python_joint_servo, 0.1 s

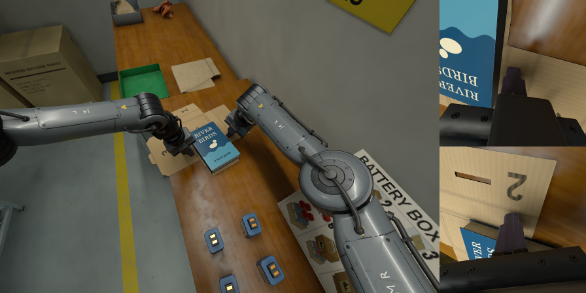R joints 91 -10 -123 30 -50 34 -4, 695 40 898, 16 32 -94, -48 -81 -35, 0. L joints 105 35 -123 92 -49 9 10, 581 184 897, 18 -20 -96, -63 73 -27, 0. Torso joints 376. Base. Head 9 57. Camera 232 12 1497, 55 9 -83, 15 -99 0
right.servo_j([1.594, -0.173, -2.144, 0.519, -0.872, 0.596, -0.064])
right.gripper.move(0.000)
left.servo_j([1.839, 0.609, -2.152, 1.614, -0.861, 0.157, 0.179])
left.gripper.move(0.000)
torso.move(0.376)
base.move(0.000, 0.000, 0.000)
head.move(0.155, 0.989)

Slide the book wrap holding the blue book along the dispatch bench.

right.servo_j([1.648, -0.077, -2.080, 0.748, -1.021, 0.522, -0.049])
left.servo_j([1.840, 0.609, -2.125, 1.755, -0.909, 0.092, 0.270])
